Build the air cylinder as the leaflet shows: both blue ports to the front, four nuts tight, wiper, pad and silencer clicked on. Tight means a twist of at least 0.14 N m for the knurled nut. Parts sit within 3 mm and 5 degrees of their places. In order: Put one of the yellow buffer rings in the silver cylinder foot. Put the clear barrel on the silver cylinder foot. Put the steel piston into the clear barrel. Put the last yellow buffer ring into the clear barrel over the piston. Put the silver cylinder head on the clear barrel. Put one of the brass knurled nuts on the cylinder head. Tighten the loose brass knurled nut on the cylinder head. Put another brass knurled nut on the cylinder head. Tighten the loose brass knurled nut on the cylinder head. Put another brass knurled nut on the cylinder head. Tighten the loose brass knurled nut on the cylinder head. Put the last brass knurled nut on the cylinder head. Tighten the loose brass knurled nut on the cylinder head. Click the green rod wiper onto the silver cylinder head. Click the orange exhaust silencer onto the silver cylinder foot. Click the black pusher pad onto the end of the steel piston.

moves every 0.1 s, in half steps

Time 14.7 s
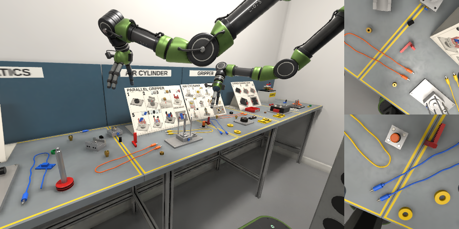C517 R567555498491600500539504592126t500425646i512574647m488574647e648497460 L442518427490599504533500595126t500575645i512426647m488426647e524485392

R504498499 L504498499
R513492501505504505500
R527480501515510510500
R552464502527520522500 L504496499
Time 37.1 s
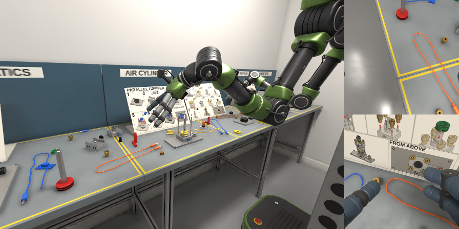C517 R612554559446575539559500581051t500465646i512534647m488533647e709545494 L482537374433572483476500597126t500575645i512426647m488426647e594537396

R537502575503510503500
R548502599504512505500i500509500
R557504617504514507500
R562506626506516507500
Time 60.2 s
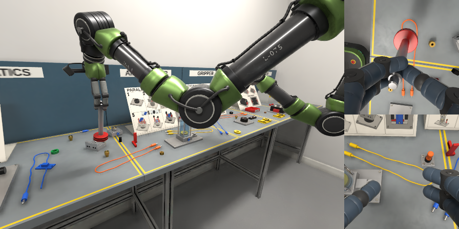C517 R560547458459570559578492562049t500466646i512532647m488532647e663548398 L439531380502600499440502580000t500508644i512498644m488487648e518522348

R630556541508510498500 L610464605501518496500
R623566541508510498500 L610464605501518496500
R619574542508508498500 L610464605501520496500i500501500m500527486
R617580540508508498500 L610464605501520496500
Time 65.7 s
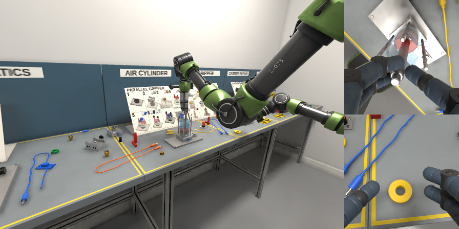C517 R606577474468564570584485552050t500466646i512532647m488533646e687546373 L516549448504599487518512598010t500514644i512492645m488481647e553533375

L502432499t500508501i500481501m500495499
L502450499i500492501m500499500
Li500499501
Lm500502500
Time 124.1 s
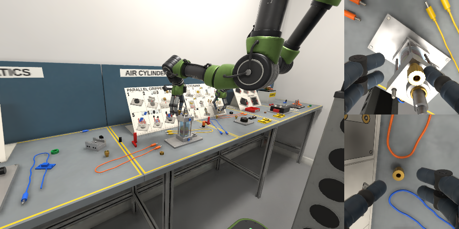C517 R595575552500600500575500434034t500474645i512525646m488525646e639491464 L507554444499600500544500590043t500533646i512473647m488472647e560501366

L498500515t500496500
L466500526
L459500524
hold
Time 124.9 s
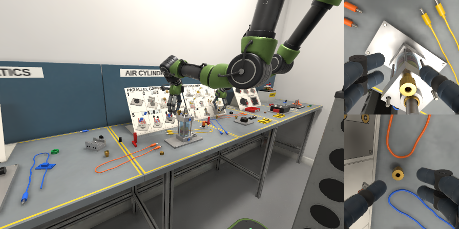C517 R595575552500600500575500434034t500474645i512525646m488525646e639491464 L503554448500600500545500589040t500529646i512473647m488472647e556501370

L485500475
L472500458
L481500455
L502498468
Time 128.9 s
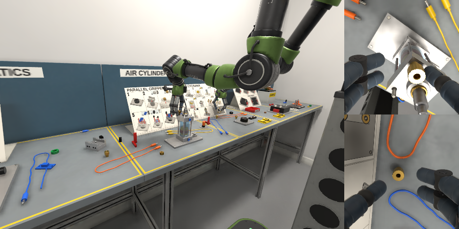C517 R595575552500600500575500434034t500474645i512525646m488525646e639491464 L507554444499600500544500590044t500533646i512473647m488472647e560501366

L498500515t500495499
L462500521
L442500501t500499500
L443500474
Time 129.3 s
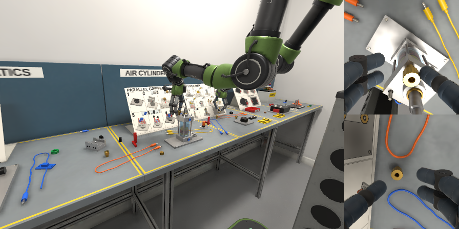C517 R595575552500600500575500434034t500474645i512525646m488525646e639491464 L504554446500600500545500589039t500529645i512473647m488472647e557501369

L471500464
L500498471
L518498491
L523498508
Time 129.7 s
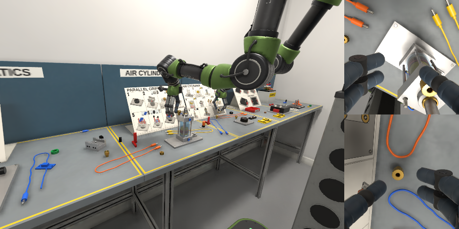C517 R595575552500600500575500434034t500474645i512525646m488525646e639491464 L500554442499600501544500590039t500529645i512473647m488472647e557501368

L528500513
L534500509
L537500500
L539500491t500501501
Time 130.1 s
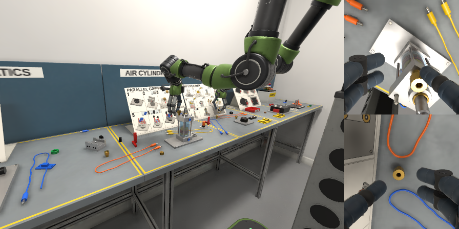C517 R594575552500600500575500434034t500474645i512525646m488525646e639491464 L504554445499600501544500590041t500531646i512473647m488472647e558501367

L537500492t500498500
L529500500
L498500515t500495499
L465500522
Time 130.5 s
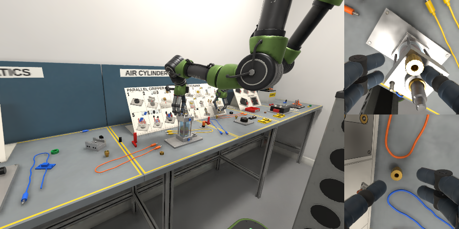C517 R595575552500600500575500434034t500474645i512525646m488525646e639491464 L509554444499600500545500590040t500530646i512473647m488472647e560501366

L442500501t500499500
L443500474
L471500462
L500498471
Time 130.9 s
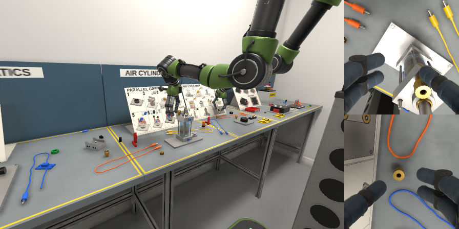C517 R595575552500600500575500434034t500474645i512525646m488525646e638491464 L500554443500600500545500589039t500529646i512473647m488472647e556501369

L518496491
L523498508
L528500513t500501500
L534500509
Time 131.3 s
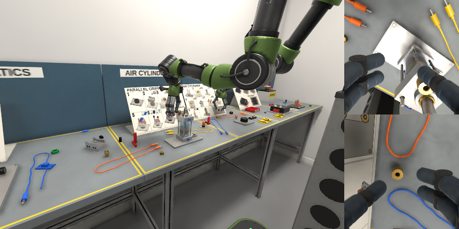C517 R595575552500600500575500434034t500474645i512525646m488525646e639491464 L501554443499600501544500590037t500527645i512473647m488472647e558501368

L539500500
L542500493t500502500
L542500493
L530500502t500496499
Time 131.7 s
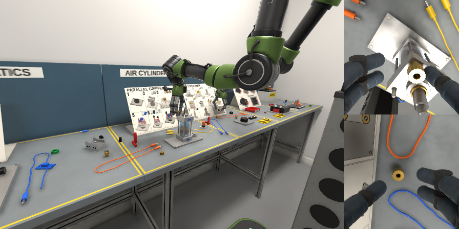C517 R595575552500600500575500434034t500474645i512525646m488525646e639491464 L507554444499600500544500590044t500533646i512473647m488472647e560501366

L496500516t500495499
L466500526
L459500524t500499500
L473500514
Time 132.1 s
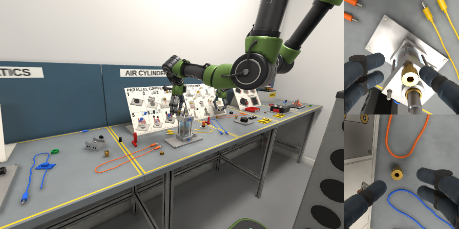C517 R595575552500600500575500434034t500474645i512525646m488525646e639490464 L505554447500600500545500589039t500529645i512473647m488472647e557501369

hold
hold
hold
hold
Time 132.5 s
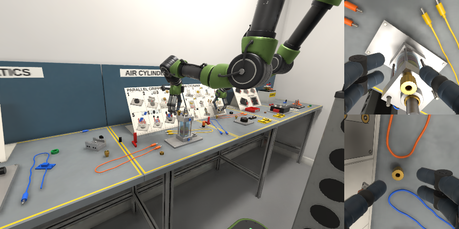C517 R595575552500600500575500434034t500474645i512525646m488525646e639491464 L503554447500600500545500589039t500529645i512473647m488472647e556501369

L485500477
L472500458
L480500456
L500498469
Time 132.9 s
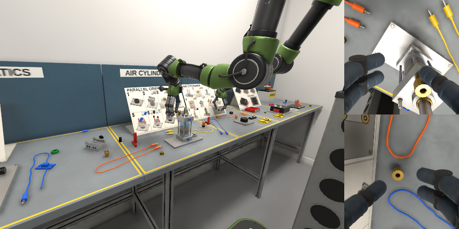C517 R595575552500600500575500434034t500474645i512525646m488525646e639491464 L500554443500600500545500589039t500529645i512473647m488472647e557501368

L516498491
L523498508
L530500512
L534500509
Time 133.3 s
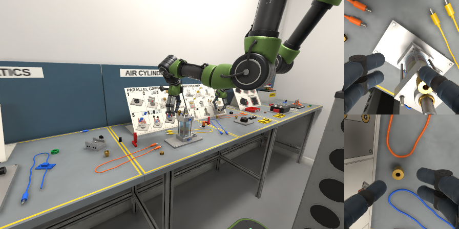C517 R595575552500600500575500434034t500474645i512525646m488525646e639491464 L502554443499600501544500590038t500528645i512473647m488472647e558501367

L535500501
L539500491
L538500494
L528500503
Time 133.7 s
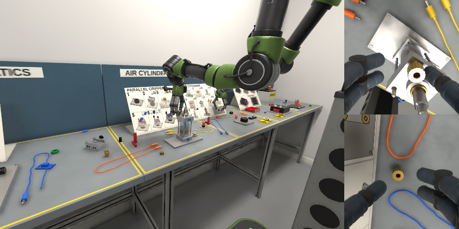C517 R595575552500600500575500434034t500474645i512525646m488525646e639491464 L507554444499600500544500590043t500533646i512473647m488472647e560501365

L496500516t500494500
L462500521t500497500
L444500501t500499500
L445500474
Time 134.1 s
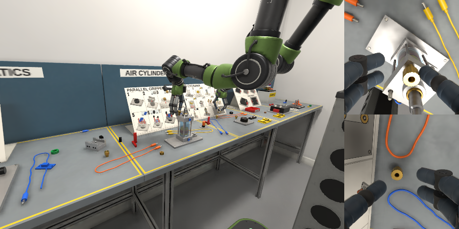C517 R595575552500600500575500434034t500474645i512525646m488525646e639491464 L504554446500600500545500589039t500529646i512473647m488472647e557501368

L471500462
L498498471t500501500
L518496491
L523498508
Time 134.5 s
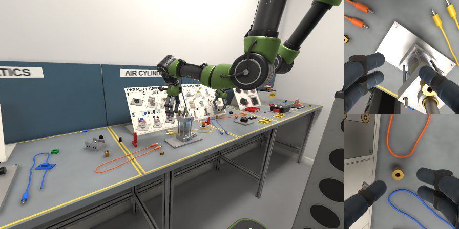C517 R595575552500600500575500434034t500474645i512525646m488525646e639491464 L500554442499600501544500590038t500528646i512473647m488472647e557501368

L530500512t500501500
L536500509
L540500501
L544500494t500505501
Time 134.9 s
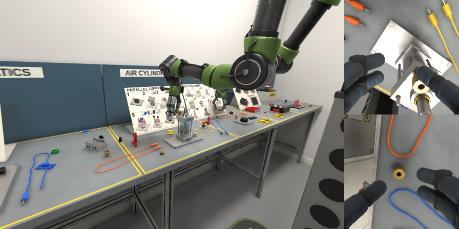C517 R594575552500600500575500434034t500474645i512525646m488525646e638491464 L502554444499600501543500590036t500526645i512473647m488472647e558501367

L548500493t500505501
L545502498t500503500
L508500512t500497499
L471498524
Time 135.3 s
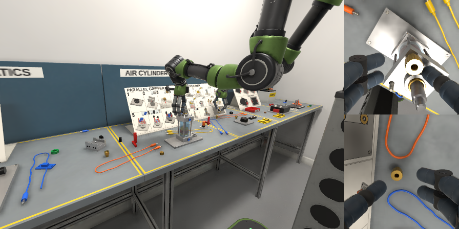C517 R596575552500600500575500434034t500474645i512525646m488525646e639491464 L509554444499600500544500590042t500532646i512473647m488472647e560501365

L476502527t500497500
L503504520t500498500
L522502511
L523498502
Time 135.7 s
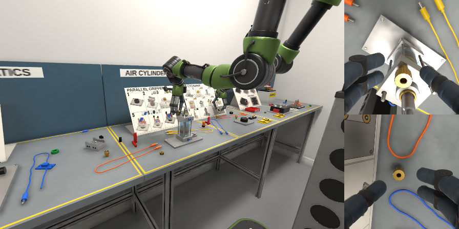C517 R594575552500600500575500434034t500474645i512525646m488525646e638491464 L507554448500600500545500589040t500530646i512473647m488472647e558501368

hold
hold
hold
hold
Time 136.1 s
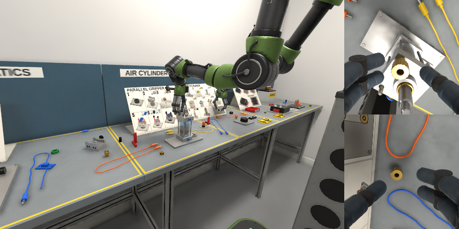C517 R595575552500600500575500434034t500474645i512525646m488525646e639491464 L509554448500600500545500589040t500529646i512473647m488472647e559501367

hold
hold
Lt500495500i500505500m500506500
L501496498
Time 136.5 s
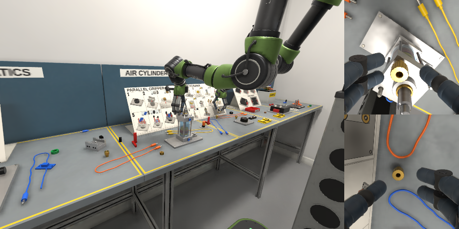C517 R595575552500600500575500434034t500474645i512525646m488525646e639491464 L508554448500600500545500589038t500529646i512473647m488473647e558501368

Lt500495500i500505500
L499498498500494500500t500495500i500505500m500504500
L499500498500464500500t500498499i500502499m500502499
L499500498500428500500t500494498i500505498m500506498
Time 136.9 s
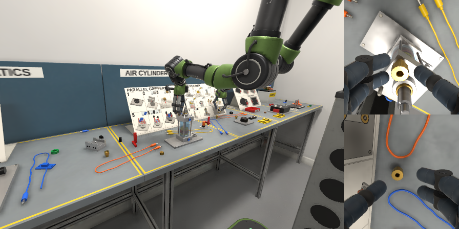C517 R595575552500600500575500434034t500474645i512525646m488525646e639491464 L508554448500600500540500592026t500522645i512479647m488479647e559501367

L499500498500400500500t500498500i500502500m500502500
L501498498502392499500t500495499i500504499m500504499
L500498500502418501500t500492498i500506499m500506499
Lt500501501i500499501m500499501
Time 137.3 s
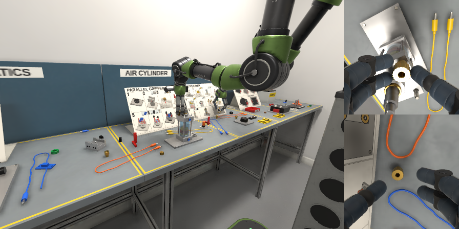C517 R595575552500600500575500434034t500474645i512525646m488525646e639491464 L508554448500600499489501599016t500517644i512484645m488484645e563501362

Lm500497501
L502498499t500505502m500497501
Lt500502501m500497501
Lt500501500i500499500
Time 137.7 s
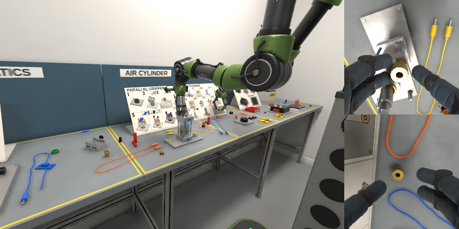C517 R595575552500600500575500434034t500474645i512525646m488525646e638491464 L508554448500600500480500598022t500521646i512481647m488481646e564501362

Lt500495500i500504500m500503500
Lt500494500i500505500m500505500
L503498497i500505500m500505500
Lt500494500i500505500m500506500
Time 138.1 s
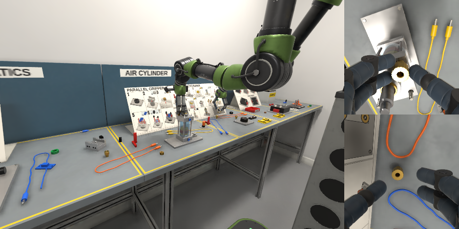C517 R595575552500600500575500434034t500474645i512525646m488525646e639491464 L508554448499600500481500598015t500517646i512485647m488483647e564501362

L504498499t500499500i500505500m500507500
L504500499i500505500m500507499
L503502497t500500499i500501500m500508499
Li500500499m500509498
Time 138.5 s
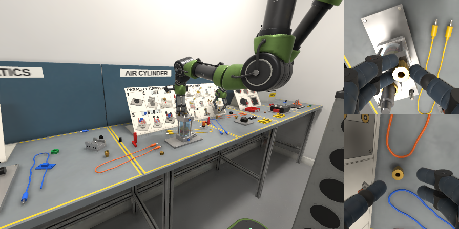C517 R595575552500600500575500434034t500474645i512525646m488525646e639491464 L508554448499600500481500598013t500517646i512488647m488486648e564501361

hold
Lt500488496i500509497m500509496
Lt500479491i500516494m500516493
Lt500472486i500520491m500521490
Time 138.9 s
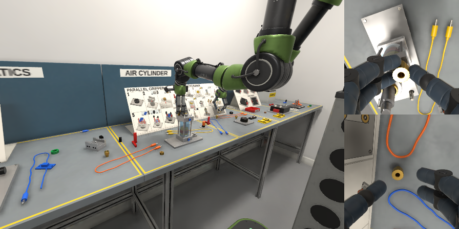C517 R595575552500600500575500434034t500474645i512525646m488525646e638491464 L508554448499600500481500598008t500515646i512491646m488488647e564501361

Lt500474486m500521489
L504500499502504499500
L506500498502526499500m500522490
L508500498500550500500
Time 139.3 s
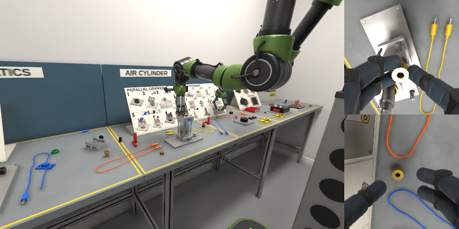C517 R595575552500600500575500434034t500474645i512525646m488525646e639491464 L508554448500600500487500599007t500514645i512491646m488488647e564501362

L508500498500572500500
L508500498500582500500
L504500499502582499500
L502500499502578499500
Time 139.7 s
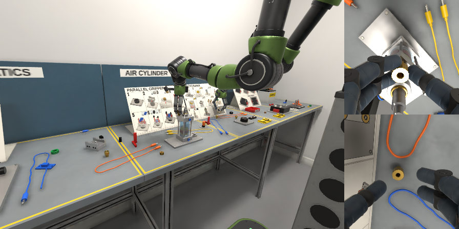C517 R595575552500600500575500434034t500474645i512525646m488525646e639491464 L508554448499600500528500596007t500514645i512491646m488488647e561501365

L502498499499572498500
L502498499499566498500
L502498499499548498500
hold
